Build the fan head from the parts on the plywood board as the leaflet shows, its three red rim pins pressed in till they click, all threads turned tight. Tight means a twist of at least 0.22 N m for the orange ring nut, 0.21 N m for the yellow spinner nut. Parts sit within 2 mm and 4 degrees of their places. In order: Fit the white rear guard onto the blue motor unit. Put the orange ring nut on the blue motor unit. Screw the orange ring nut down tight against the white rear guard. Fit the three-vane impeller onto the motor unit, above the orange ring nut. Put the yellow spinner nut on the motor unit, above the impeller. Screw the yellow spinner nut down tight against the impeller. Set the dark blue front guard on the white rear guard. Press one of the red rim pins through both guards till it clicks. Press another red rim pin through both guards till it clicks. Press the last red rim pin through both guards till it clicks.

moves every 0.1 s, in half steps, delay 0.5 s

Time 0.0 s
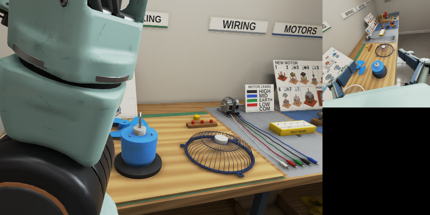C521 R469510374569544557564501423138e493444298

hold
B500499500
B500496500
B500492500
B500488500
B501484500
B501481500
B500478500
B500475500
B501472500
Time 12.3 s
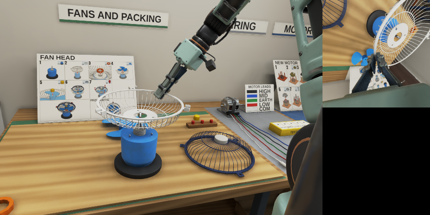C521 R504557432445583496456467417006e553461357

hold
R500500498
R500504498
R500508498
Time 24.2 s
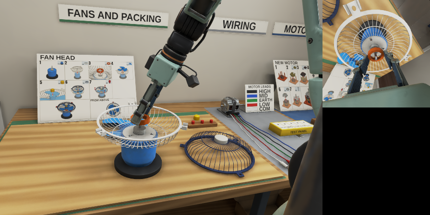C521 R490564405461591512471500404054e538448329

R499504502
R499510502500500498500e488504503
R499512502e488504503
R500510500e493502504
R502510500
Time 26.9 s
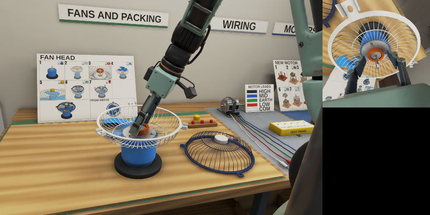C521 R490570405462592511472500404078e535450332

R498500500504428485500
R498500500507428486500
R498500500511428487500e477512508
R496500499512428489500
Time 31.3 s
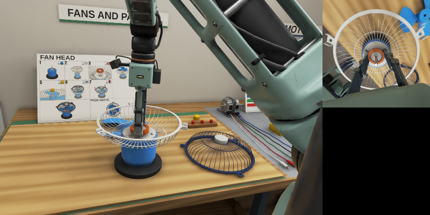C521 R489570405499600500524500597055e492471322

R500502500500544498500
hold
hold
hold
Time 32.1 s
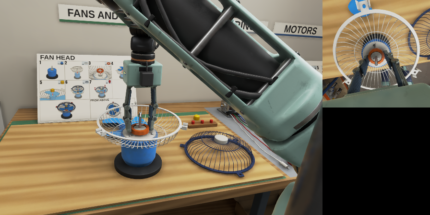C521 R489571405500600500594500535055e483481319

R500500500500482500500
R500500500500452500500
R502500500500426500500
R500500500500408500500e525472508
R500500500500398500500
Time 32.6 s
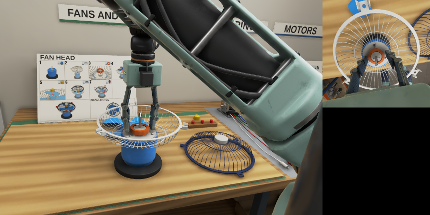C521 R489571405500600500594500535066e483481319

R500500500500396500500
R500498500500396502500e529470509
R500498500500398502500
R500500500500396500500
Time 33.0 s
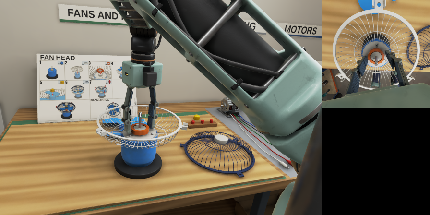C521 R489571405500600500571500570066e487476321

R500500500500394500500
R500500500500396500500e531478511
R500500500502396500500
R500500500500396500500
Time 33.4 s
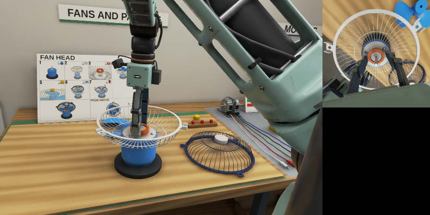C521 R489570405500600500500500600066e494469323

R502500500500398500500e530482513
R500500502500396502500
R500500498500396500500
R500498500500396500500e526488512
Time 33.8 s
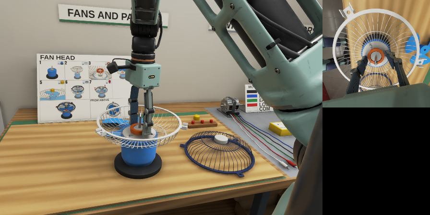C521 R489571405500600500428500570066e502464326

R500500500500394500500
R500500500500398500500
R500500500500398500500
R500500500500396502500e523492511
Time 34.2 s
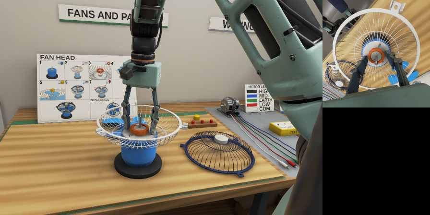C521 R489571405500600500400500498066e509460329

R500500500500394500500
R500500500500394500500
R500500500500396500500
R500500500500394500500
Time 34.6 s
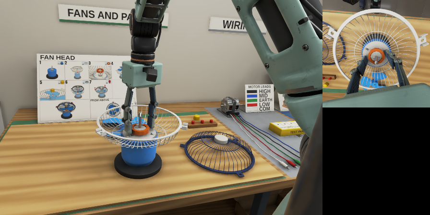C521 R489571405500600500432500427066e514458333

R500500500500398500500e517496510
R500500500500398502500
R500500498500394502500
R502500500500402500500
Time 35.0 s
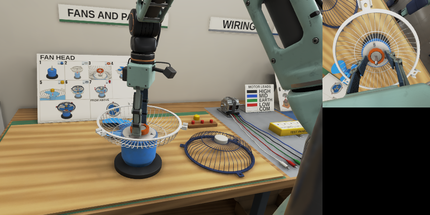C521 R489571405500600500506500400066e520457335

R500500500500416500500
R500500500500440500500
R500500500500472500500
hold
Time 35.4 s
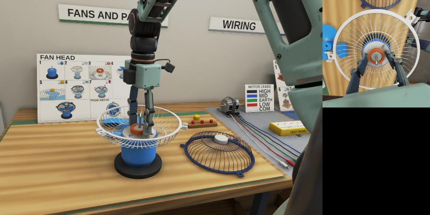C521 R489571405500600500575500434066e524456338

hold
R500500500500502500487
hold
hold
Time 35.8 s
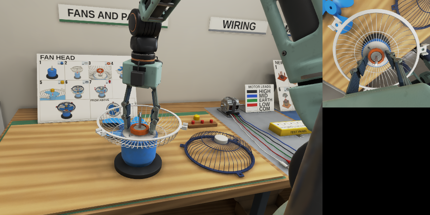C521 R489571405500600500599500483066e527456340

hold
R500500500500516500500e492500494
R500500500500546500500
R500500500500576500500
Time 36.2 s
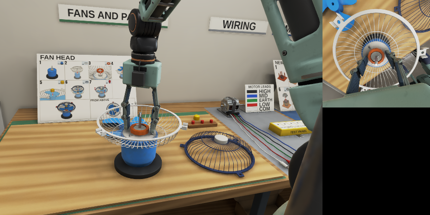C521 R489571405500600500599500483062e527456340

R500500500500596500500
R500500500500604500500
R500500500500604500500e476504485
R500500500500606500500
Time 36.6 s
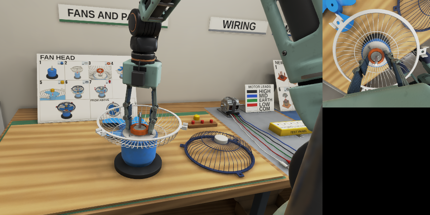C521 R489571405500600500597500474055e525456339

R500500500500606500500
R500500500500606500500
R500500500500608498500e472508486
R500500500498606499500
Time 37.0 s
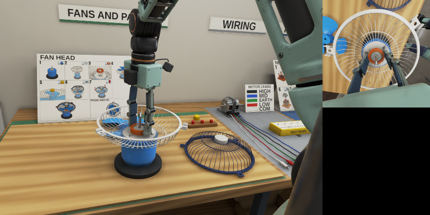C521 R489571405500600500555500416055e521456336

R500500500500606500500
R500500500500604500500e472510486
R500500502500606500500
R500500500500606500500
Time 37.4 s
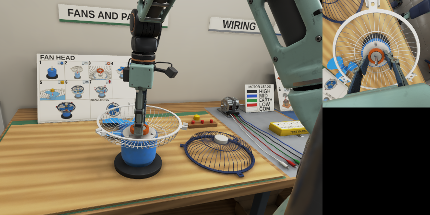C521 R489571405500600501477501403055e516457333

R500500502500606500500e470514485
R500500502500606500500
R500500500500608500500
R500500502500606500500e468520485
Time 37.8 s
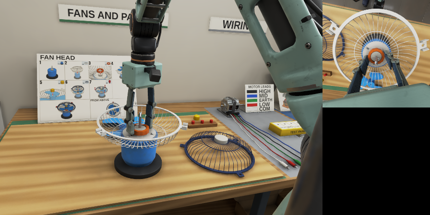C521 R489571405500600500414500449055e510459330

R500500502500604500500
R500500502500606500500
R500500502500608498500e463526484
R500500500500608498500
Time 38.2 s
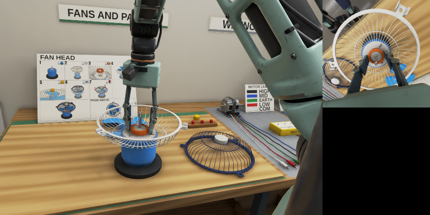C521 R489571405500600500404500529055e504462327

R500500502500608498500
R500500502500604500500e464532486
R500500502500604500500
R500500502500606498500
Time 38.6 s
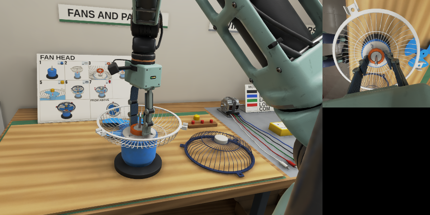C521 R489571405499600500454500589055e497467324

R500500502500608498500
R500500502500598500500e471534491
R500500502500586500500
R500500502500560498500
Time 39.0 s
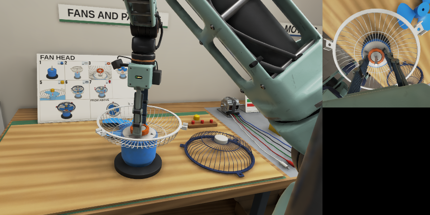C521 R489571405499600500533500595055e490474321

R500500502500528500500
hold
hold
R500500502502498500511
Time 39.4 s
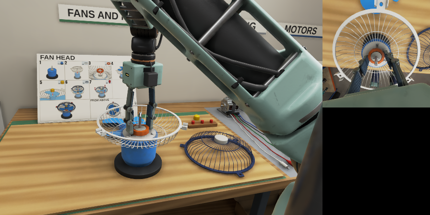C521 R489571405499600500589501545055e484481320

hold
hold
hold
R500502498500494498500
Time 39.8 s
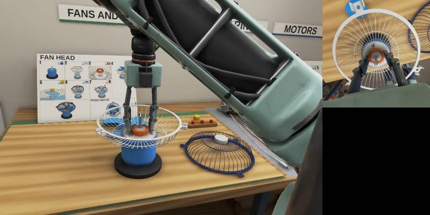C521 R489571405499600500597501526055e483482320

R500502498500468498500
R500500500500440500500
R502498500500416502500e522474507
R502500500500402500500
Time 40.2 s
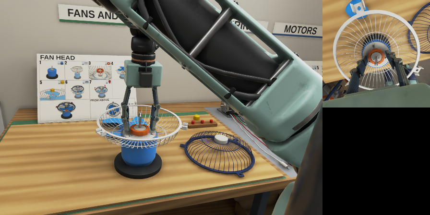C521 R489571405499600500596500527066e483482319

R500500498500396500500
R498500500500394500500
R500500500500396500500e528472512
R500500500500396500500
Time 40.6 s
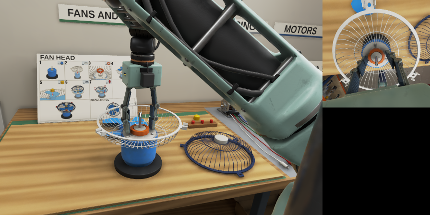C521 R489571405500600500583500555066e486478320

R500500500500396500500
R500498500500394500500
R500498500500396502500e531478511
R500500500500396502500
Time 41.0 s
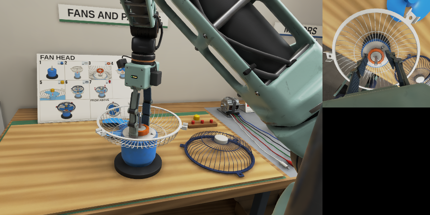C521 R489571405500600500519500598066e492471323

R500500500500398500500
R500500500500396500500
R500500500500396500500
R500500500500398500500e526486512
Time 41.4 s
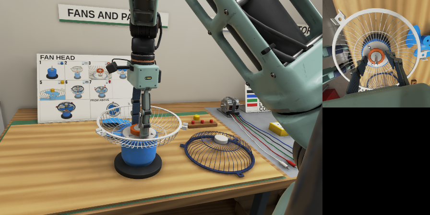C521 R489571405500600500442501582066e500465326

R500498502500398502500
R500500500500396502500
R502500500500394500500e523490511
R500500500502398500500
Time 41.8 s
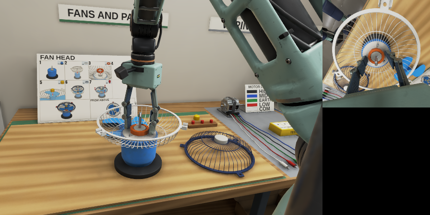C521 R489571405500600500401500515066e507461329

R498500500500398500500
R502500500500396500500
R500500500500396500500
R500500500500398500500e519496510
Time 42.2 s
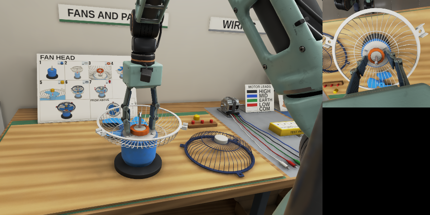C521 R489571405500600500420500440066e513459332

R500500500500396500500
R500500500500396500500
R500500500500394502500
R500500500500396502500e517496510
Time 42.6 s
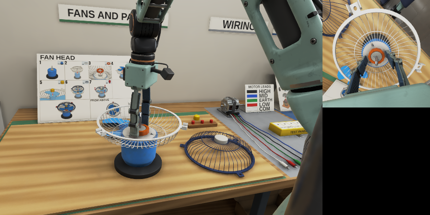C521 R489571405500600500487500401066e518457335

R500500500500412500500
R500500498500426500500
R500500500500456500500
hold
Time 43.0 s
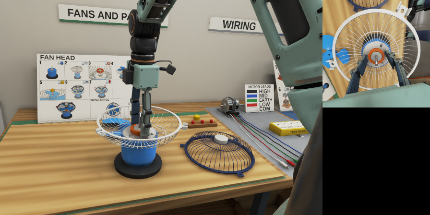C521 R489571405500600500562500422066e523456338

hold
R500500500500502500486
hold
R500500500500500500500
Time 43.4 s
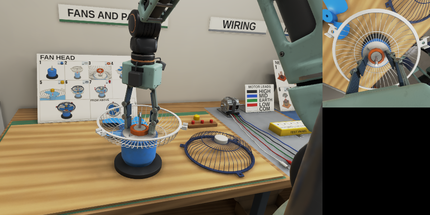C521 R489571405500600500596500473066e526456339

hold
R500500500500504500500
R500500500500532500500
R500500500500562500500
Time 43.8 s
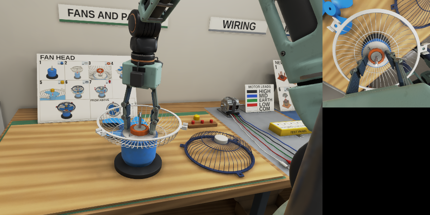C521 R489571405500600500597500475064e526456339

R500500500500586500500
R500500500500600500500e478504487
R500500500500606500500
R500500500500606500500
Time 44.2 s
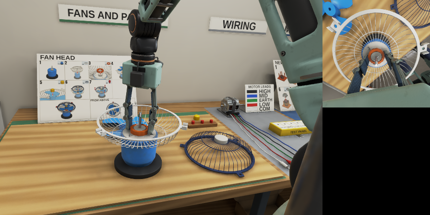C521 R489571405500600500596500471055e525456339

R500500500500608500500
R500500500500606500500e474506486
R500500500500608500500
R500500500500606500500
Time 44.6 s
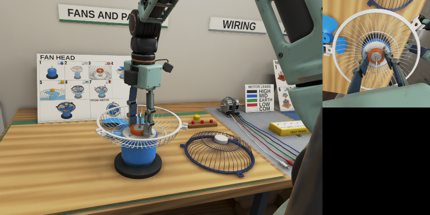C521 R489571405500600500557500418055e521456337

R500500500498604500500
R500500502498606500500e468512487
R500500502500608498500
R500500502500608498500
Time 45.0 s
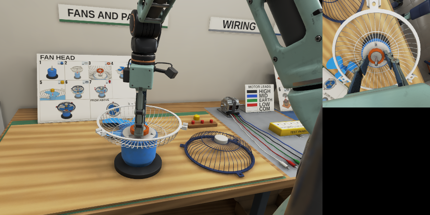C521 R489571405500600501478500402055e516457333

R500500502500604500500
R500500502500604500500
R500500502500606500500e467520483
R500500502500608500500
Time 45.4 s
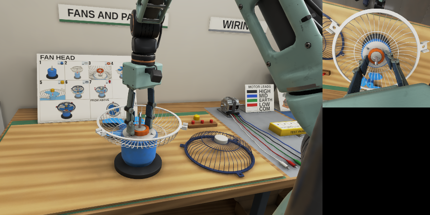C521 R489571405500600500414500449055e510460331

R500500502501608498500
R500500502500606498500
R500500502500606498500e463526484
R500500502500606498500
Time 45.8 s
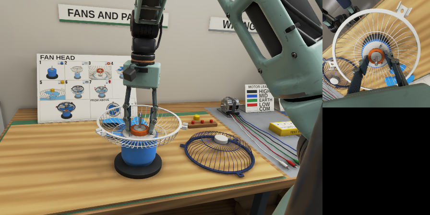C521 R489571405500600499403500526055e504463328

R500500502500604498500
R500502502500608500500e464532486
R500502502500608498500
R500502502500606498500
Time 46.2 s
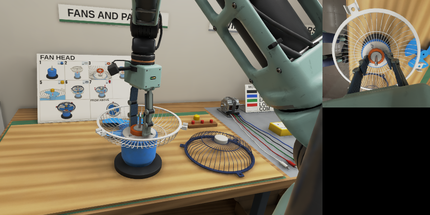C521 R489571405500600499454500589055e497468324

R500502502500608498500e466536488
R500502502500606500500
R500502502500592500500
R500502502500576498500
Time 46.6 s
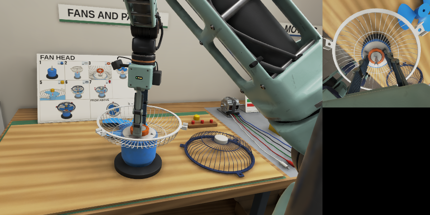C521 R489571405499600500532501595055e490474322

R500502500500544498500e485520496
hold
R500500500500502500500
hold
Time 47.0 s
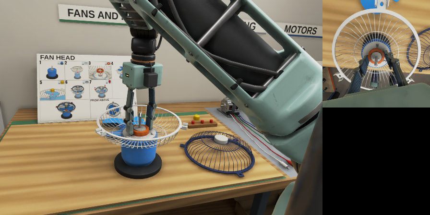C521 R489571405499600500590501544055e484481320

hold
R500500500500500500511
hold
hold
